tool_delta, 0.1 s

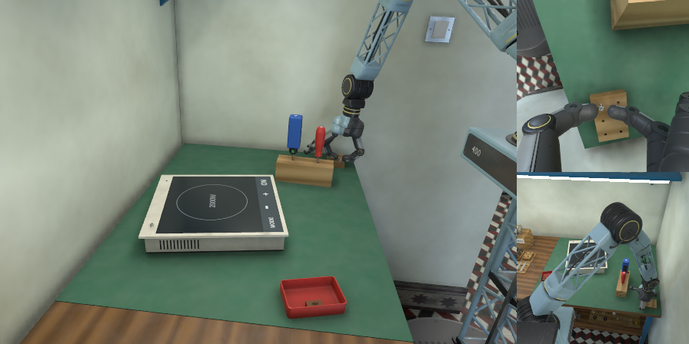R 330 528 1248, -8 100 2, -94 -8 33, 14, tips 0 -20 158, 30 124 157, 0 17 160, -30 125 157. Base. Camera 557, 2 43 90, 100 -4 0

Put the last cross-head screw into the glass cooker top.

R500500500500500500499t500501500i500500500m500498499r500501500 B500500500
